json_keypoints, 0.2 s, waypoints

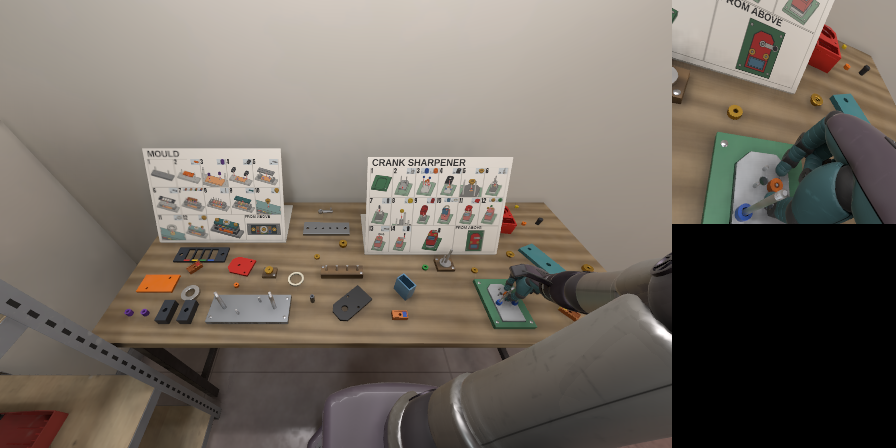R 370 -310 815, 5 11 -99, 92 -40 0, 8, tips 15 30 125, 16 63 126, 6 43 71, -10 41 63, -22 39 56. Base. Head 0 45. Camera 22 152 1418, 71 0 -71, 0 -100 0
{"arm": {"points": [363.8, -323.3, 934.0, 357.1, -304.4, 814.9, 382.8, -315.5, 815.0], "thumb": [15.1, 30.3, 124.7], "index": [15.5, 63.1, 125.6], "middle": [6.1, 43.5, 70.7], "ring": [-9.8, 40.9, 62.5], "little": [-21.6, 39.0, 55.7]}, "base": [0.0, 0.0, 0.000], "head": [0.001, 0.782]}

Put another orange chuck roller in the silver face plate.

{"arm": {"points": [364.3, -323.7, 946.5, 357.6, -304.8, 827.4, 383.3, -315.9, 827.5], "thumb": [15.4, 30.5, 124.7], "index": [15.4, 62.9, 125.6], "middle": [6.1, 43.4, 72.1], "ring": [-9.9, 40.9, 64.6], "little": [-21.7, 39.6, 57.1]}, "base": [0.1, 0.0, 0.000]}
